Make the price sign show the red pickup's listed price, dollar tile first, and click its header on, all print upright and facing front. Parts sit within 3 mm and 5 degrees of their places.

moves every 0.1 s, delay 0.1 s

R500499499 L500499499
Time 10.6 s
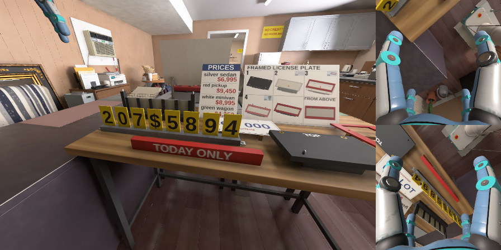C525 R538463308501600500400501505126t500427623i572500623m500572623r428500623e594405262 L428480323500600500600500494126t500573623i573500623m500427623r427500623e379438270 E504525

R500496499 L500496499
R500490499e503496503 L500490499e498502504
R500482499e505490505 L500482499e498499506
R500476499e505485505 L500476499e499494506
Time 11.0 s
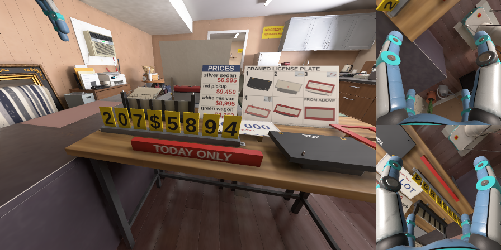C525 R538462308500600499400501505126t500427623i572500623m500572623r428500623e595406263 L428480323500600500600500494126t500573623i573500623m500427623r427500623e379441272 E504525

R500472499e504484504 L500472499e500491505
R500473499e503483503 L500473499e501488504
R500478499e503484503 L500478499e500487503
R500480499e503484503 L500480499e500488503
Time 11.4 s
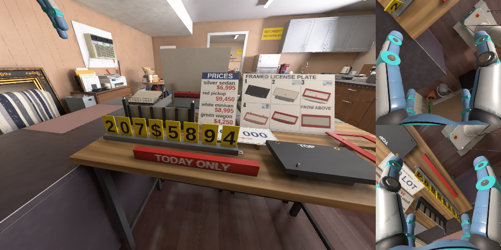C525 R538461308501600499400501505126t500427623i572500623m500572623r428500623e596408264 L428478323500600500600500494126t500573623i573500623m500427623r427500623e379446274 E504525

R500480499e503484503 L500480499e500488503
R500478499e503484504 L500478499e501487503
R500479499e503485504 L500479499e501488503
R500484499e504487505 L500484499e500491503
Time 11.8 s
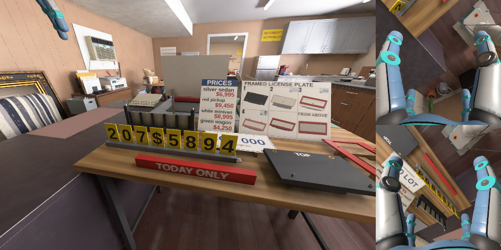C525 R538461308501600499400501505126t500427623i572500623m500572623r428500623e597410266 L428479323500600500600500494126t500573623i573500623m500427623r427500623e379449275 E504525

R500492499e505494506 L500492499e500498503
Re503500504
hold
hold
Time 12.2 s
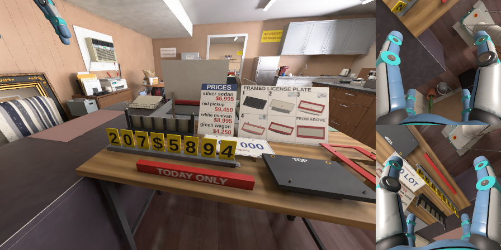C525 R538463308501600499400501505126t500427623i572500623m500572623r428500623e598413267 L428481323500600500600500494126t500573623i573500623m500427623r427500623e379453276 E504525

hold
hold
B506500498
B517500494
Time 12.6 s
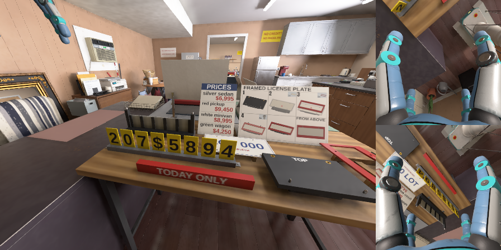C525 R538463308501600500400501505126t500427623i572500623m500572623r428500623e598413268 L428481323500600500600500494126t500573623i573500623m500427623r427500623e379453277 E504525

B530500487
B541499481
B551499477
R501499502 B558499476
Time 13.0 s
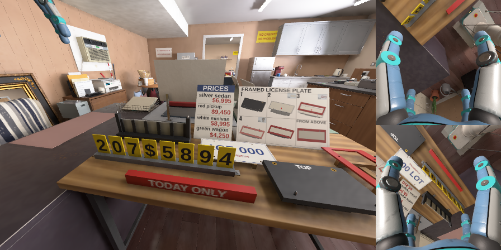C525 R538463308501600499400501505126t500427623i572500623m500572623r428500623e598413268 L428481323500600500600500494126t500573623i573500623m500427623r427500623e379452276 E504525

L500499500 B559498477
B559497479
B555497485
L500498499 B546496491
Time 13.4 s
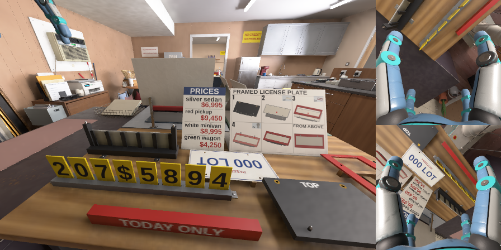C525 R538463308500600499400500505126t500427623i572500623m500572623r428500623e598412267 L429481323500600500600500494126t500573623i573500623m500427623r427500623e379452275 E504525

R499498496 B536496496
B522495505
B509494514
hold
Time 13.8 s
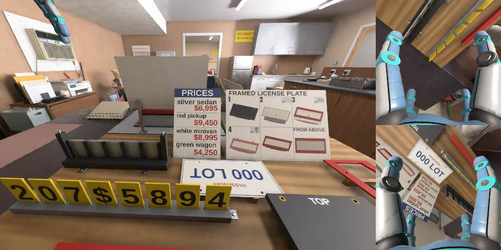C525 R538463308500600499400500505126t500427623i572500623m500572623r428500623e598412266 L428481323500600500600500494126t500573623i573500623m500427623r427500623e379452275 E504525

hold
hold
hold
hold
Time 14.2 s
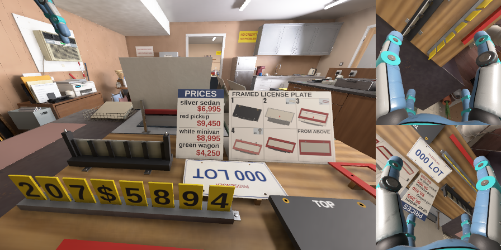C525 R538463308500600499400501505126t500427623i572500623m500572623r428500623e598412267 L428481323500600500600500494126t500573623i573500623m500427623r427500623e379452275 E504525

hold
hold
hold
hold
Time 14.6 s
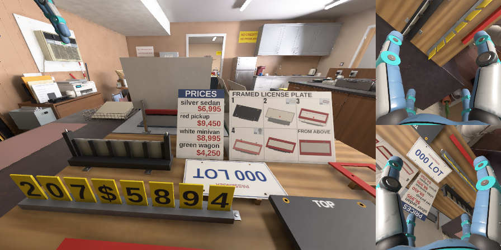C525 R538463308501600499400501505126t500427623i572500623m500572623r428500623e598413267 L428481323500600500600500494126t500573623i573500623m500427623r427500623e379452276 E504525

B500500500 E504504
E520524
E543553
E564579
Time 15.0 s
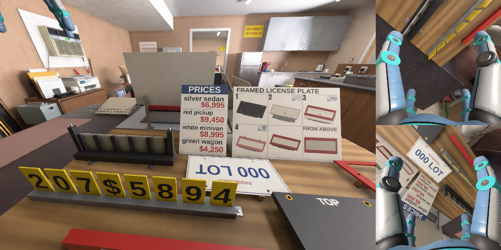C530 R544461306501600499401501512126t500427623i572500623m500572623r428500623e601411261 L435479329500600500599500487126t500573623i573500623m500427623r427500623e383451286 E508530

E572588
E560574
hold
hold
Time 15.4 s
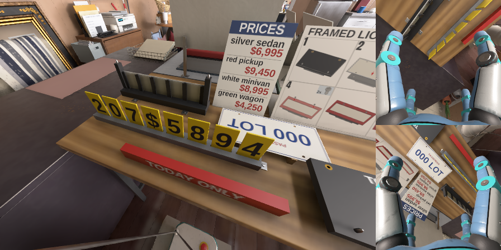C549 R563455297500600499407501538126t500427623i572500623m500572623r428500623e606405239 L464473348500600500592500461126t500573623i573500623m500427623r427500623e402444320 E523549

hold
hold
hold
hold
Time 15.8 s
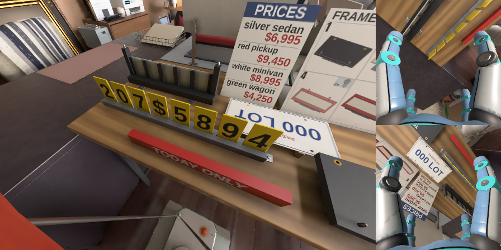C550 R564455297500600499408501539126t500427623i572500623m500572623r428500623e606404237 L466472349500600500591500459126t500573623i573500623m500427623r427500623e404444322 E524550

hold
R510499489 L503512494500505500500t500498501i498500501m500502501r502500501e496499498
R521499477 L507526487500511500500t500492503i487500504m500513504r513500504e495502498
R529498468 L510536482500515500500t500497500i497500500m500503500r503500500e496510500
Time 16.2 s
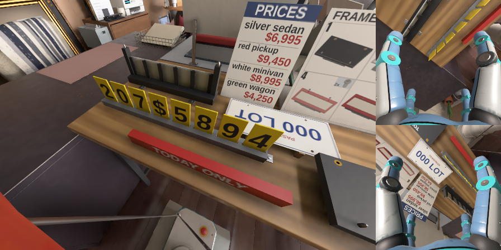C550 R568455292500600499408501540126t500427623i572500623m500572623r428500623e610404232 L468478347500600500588500452126t500571624i570500624m500430624r430500624e403444322 E524550

R534498463 L512542479500517500500t500493499i496500499m500504499r504500499
R536499461 L512546479500518500500t500500498
R536499461 L512546479500518500500t500495499i495500499m500505499r505500499
R536499462 L513545479500518499500t500498499i497500499m500503499r503500499
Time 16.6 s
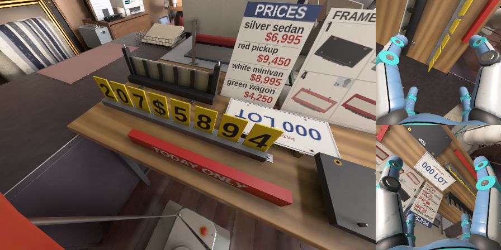C550 R584455276500600499408500540126t500427623i572500623m500572623r428500623e622408215 L473498338499600500572500431117t500566623i565500624m500435624r435500624e403453323 E524550

R535499463 L513546479500519499500t500493500i493500500m500507500r507500500
R529499468 L512546479500519500500t500497500i496500500m500504500r504500500
R522498476 L512547479500518500500t500493500i495500500m500505500r505500500
R512498488 L511546482500516500500t500492500i496500500m500504500r504500500
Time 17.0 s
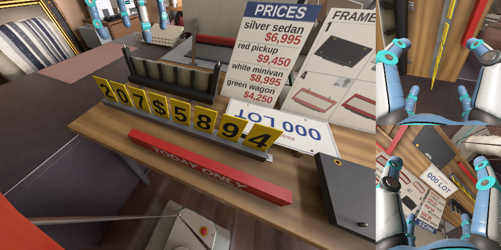C550 R597455263500600500408500539126t500427623i572500623m500572623r428500623e629415199 L479519329500600500550500413105t500560623i559500623m500441623r441500623e407464326 E524550

R503499496 L508546485500513500500i496500500m500504500r504500500
L505541490500509500500t500499500i495500500m500504500r504500500
L502530495t500501500m500504500r504500500
L500516498501501500500t500499500
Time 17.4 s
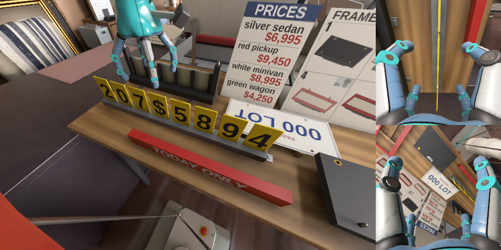C550 R598455262500600499408500539126t500427623i572500623m500572623r428500623e629415198 L482537325500600499537500407096t500555623i554500623m500445623r445500623e410474326 E524550

Lt500499500i496500500m500504500r504500500
Lt500491501i485500500m500515500r515500500
Lt500499500i499500500m500501500r501500500
Li503500500m500498500r498500500
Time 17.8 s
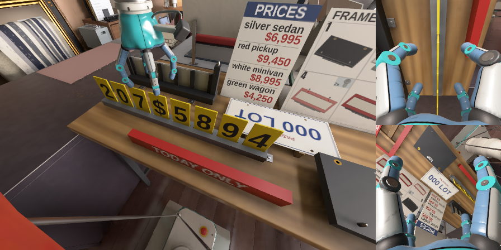C550 R598455262500600499408500539126t500427623i572500623m500572623r428500623e629415198 L482538325500600500537500407082t500549624i545500623m500454623r454500623e410475326 E524550

hold
R500498499 L500498499
R500497498 L500497499
hold
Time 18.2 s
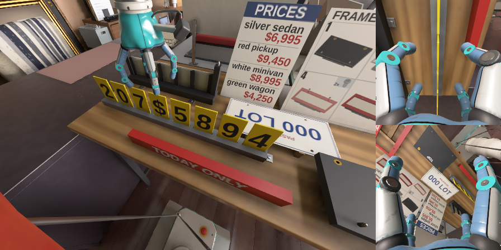C550 R598454262500600499408500539126t500427623i572500623m500572623r428500623e629415198 L482538324500600500537500407091t500552623i552500623m500448623r448500623e410475326 E524550

hold
hold
L500501500t500491500i492500500m500508500r508500500
L500503499t500487500i489500500m500511500r511500500
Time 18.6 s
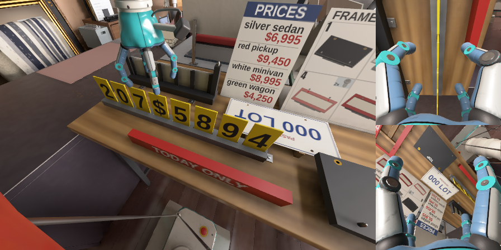C550 R598454262500600499408500539126t500427623i572500623m500572623r428500623e629415198 L482538325500600500537501407089t500551623i552500623m500449623r449500623e410475326 E524550

L501504499i489500500m500511500r511500500
L501504499t500493500i488500500m500512500r512500500
L501504499t500489500i488500500m500512500r512500500
L501503499t500488500i488500500m500512500r512500500
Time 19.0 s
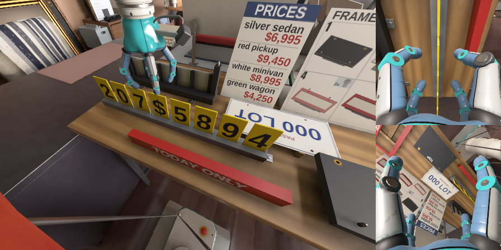C550 R598454262500600499408500539126t500427623i572500623m500572623r428500623e629415198 L482540324500600500537500407062t500538623i538500623m500463624r463500624e411476326 E524550

L501503499t500488500i487500500m500513500r513500500
L501503499t500487500i487500500m500513500r513500500
L501504499t500488500i487500500m500513500r513500500
L500504499t500497499i497500499m500503499r503500499
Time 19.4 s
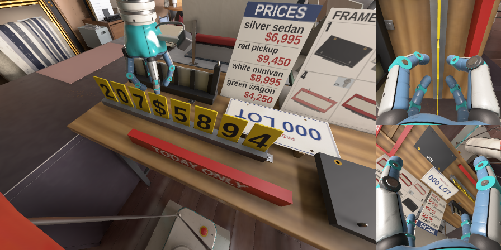C550 R598454262500600499408500539126t500427623i572500623m500572623r428500623e629415198 L483542324500600500537501407032t500522624i524500624m500477624r477500624e411477326 E524550

L500503499t500493497i490500496m500510496r510500496
L500503499t500498499i496500499m500503499r503500499
L500504499t500494498i491500497m500509497r509500497
L500504500t500491497i487500495m500513495r513500495
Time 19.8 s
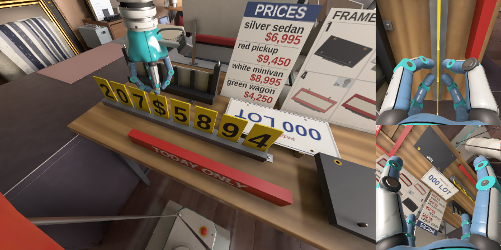C550 R598454262500600499408500539126t500427623i572500623m500572623r428500623e629415198 L483544324500600500537500407020t500517622i517500622m500483622r483500622e412479326 E524550

L500503500t500488494i484500491m500517491r517500491
L499503499t500503502i503500502m500497502r497500502
L499504499t500502501i501500501m500500501r499500501
L500504499t500507504i509500505m500491505r491500505
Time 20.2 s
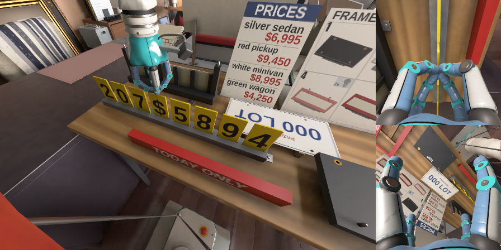C550 R598454262500600499408500539126t500427623i572500623m500572623r428500623e629415198 L483546324500600500537500407011t500513621i511500620m500489620r490500620e412480325 E524550

L500503500t500500501i500500501m500500501r500500501
L500503500t500495498i493500497m500507497r507500497
L500504499t500502502i504500502m500497502r497500502
L499504499i505500502m500495502
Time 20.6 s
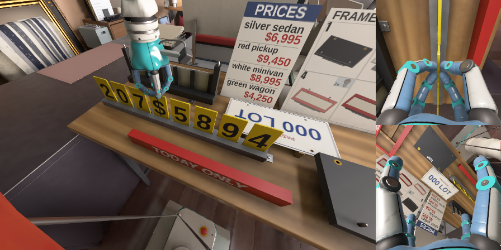C550 R598454262500600499408500539126t500427623i572500623m500572623r428500623e629415198 L483548324500600500537500407008t500512621i509500620m500491620r491500620e412481325 E524550

L499504499t500505502m500492503r492500503
L500504500i503500502m500495502r495500502
L500503500m500498501r498500501
L500503499
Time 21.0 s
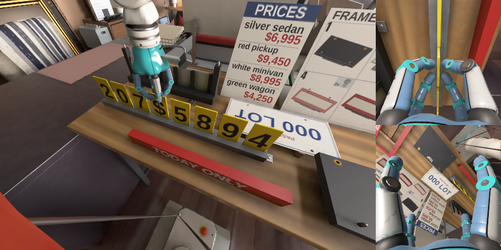C550 R598454262500600499408500539126t500427623i572500623m500572623r428500623e629415198 L483550324500600500537500407020t500517623i516500623m500483623r483500623e412482325 E524550

hold
hold
Lt500497501i495500500m500505500r505500500
Lt500496501m500506500r506500500
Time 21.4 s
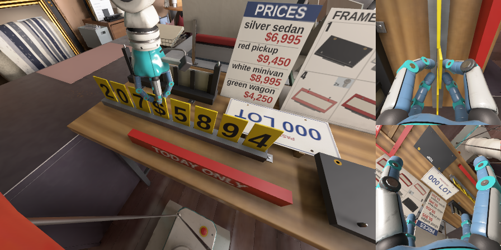C550 R598454262500600499408500539126t500427623i572500623m500572623r428500623e629415198 L483551324500600500537500407019t500516623i516500623m500484624r484500624e412482325 E524550

Lt500495500i494500499r506500499
Lt500494499i494500499m500506499r507500499
Lt500494500i494500500m500506500r506500500
Lt500497500i499500500m500502500r501500500
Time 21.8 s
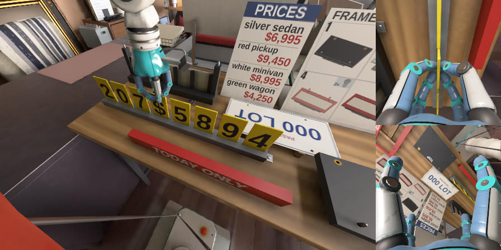C550 R598454262500600499408500539126t500427623i572500623m500572623r428500623e629415198 L483551324500600500537500407008t500511623i510500624m500489624r490500624e412482325 E524550

Lt500496497i493500495m500508495r508500495
Lt500491494i485500490m500516490r515500490
Lt500487491i480500486m500521486r520500486
Lt500488493i482500489m500519488r519500488
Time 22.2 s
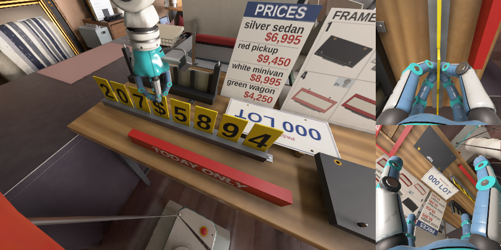C550 R598454262500600499408500539126t500427623i572500623m500572623r428500623e629415198 L483551324500600500537500407005t500509622i509500622m500491623r491500623e412482325 E524550

Lt500489493r518500488
hold
hold
L500486500
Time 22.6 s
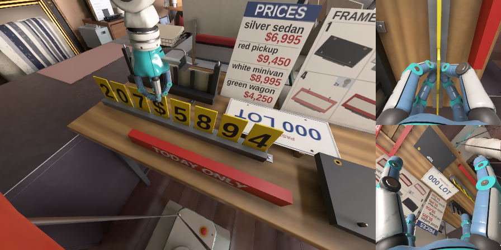C550 R598454262500600499408500539126t500427623i572500623m500572623r428500623e629415198 L483551324500600500537500407004t500509622i508500622m500491623r492500622e412482325 E524550

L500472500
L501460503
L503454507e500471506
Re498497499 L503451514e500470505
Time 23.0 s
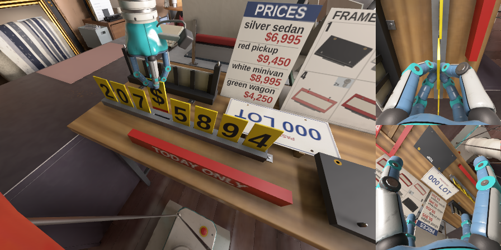C550 R598454262500600499408500539126t500427623i572500623m500572623r428500623e629415198 L484536326500600501537501407004t500509622i508500622m500491623r492500622e412473327 E524550

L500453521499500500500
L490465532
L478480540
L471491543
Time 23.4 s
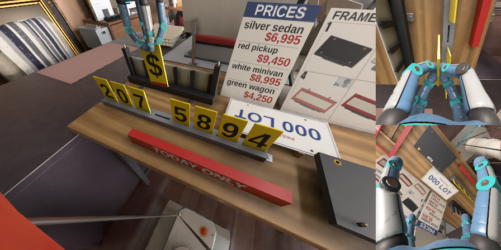C550 R598454262500600499408500539126t500427623i572500623m500572623r428500623e629414198 L479521339500600500537500407000t500506620i505500621m500494622r494500621e408464326 E524550

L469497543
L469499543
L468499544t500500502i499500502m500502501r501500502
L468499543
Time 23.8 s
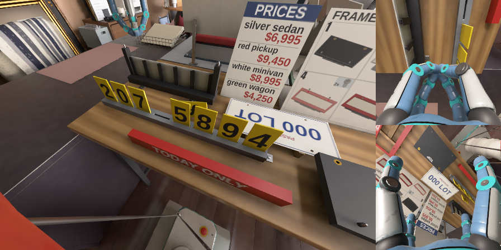C550 R598454262500600499408500539126t500427623i572500623m500572623r428500623e629414198 L466521359500600499537499407001t500507621i506500621m500493622r494500622e402463324 E524550

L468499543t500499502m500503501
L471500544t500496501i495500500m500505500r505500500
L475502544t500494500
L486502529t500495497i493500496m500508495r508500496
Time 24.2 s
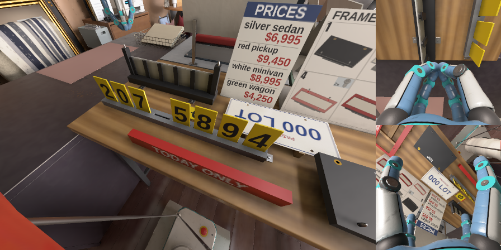C550 R598454262500600499408500539126t500427623i572500623m500572623r428500623e629414198 L453522378500600499537499407002t500508625i507500625m500492626r492500625e405464325 E524550

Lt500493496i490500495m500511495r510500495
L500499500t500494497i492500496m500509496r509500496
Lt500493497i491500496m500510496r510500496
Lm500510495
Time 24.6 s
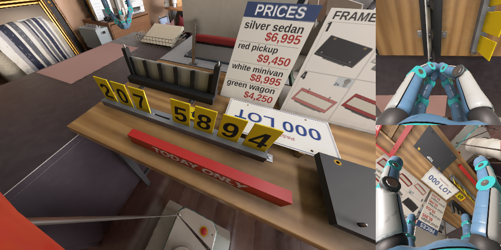C550 R598454262500600499408500539126t500427623i572500623m500572623r428500623e629414198 L452522381500600500537500407001t500507625i507500625m500493625r493500625e406464325 E524550

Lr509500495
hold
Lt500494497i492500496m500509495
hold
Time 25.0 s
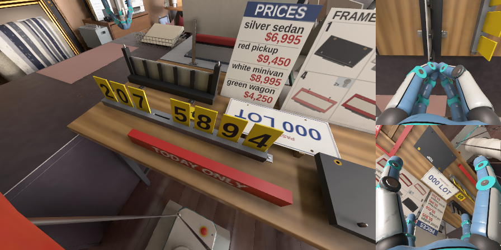C550 R598454262500600499408500539126t500427623i572500623m500572623r428500623e629414198 L452522381500600500537500407001t500507625i507500625m500493625r493500625e406464325 E524550

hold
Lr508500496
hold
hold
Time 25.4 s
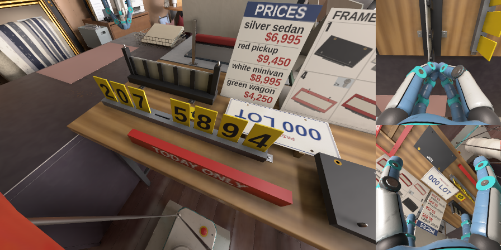C550 R598454262500600499408500539126t500427623i572500623m500572623r428500623e629414198 L452522381500600500537500407001t500507625i507500625m500493625r493500625e406464325 E524550

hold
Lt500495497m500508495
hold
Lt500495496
